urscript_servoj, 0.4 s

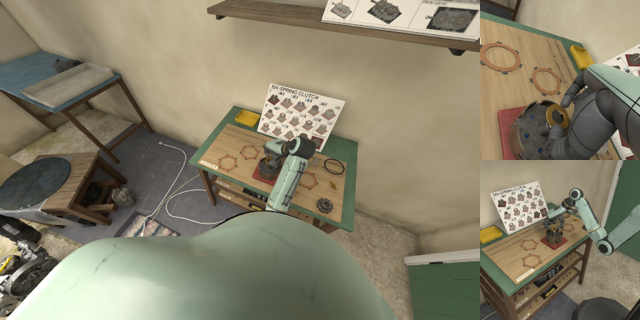R joints 2 15 118 27 -106 -33, 545 81 117, 0 1 -100, 70 72 1, 21, tips 23 28 129, 23 83 131, 8 53 79, -14 50 69. Torso joints 611. Base. Camera 58 20 767, 53 25 -81, 43 -90 0
servoj([0.0344, 0.2700, 2.0562, 0.4797, -1.8437, -0.5802])
rq_move(209)
set_thumb([0.023, 0.028, 0.129])
set_index([0.023, 0.083, 0.131])
set_middle([0.008, 0.053, 0.079])
set_ring([-0.014, 0.050, 0.069])
set_torso([0.611])
set_base([0.000, 0.000, 0.0000])

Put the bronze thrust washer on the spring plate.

servoj([0.0459, 0.2710, 2.0549, 0.4726, -1.8489, -0.5894])
rq_move(243)
set_thumb([0.022, 0.031, 0.127])
set_index([0.024, 0.078, 0.129])
set_base([0.000, 0.000, 0.0003])
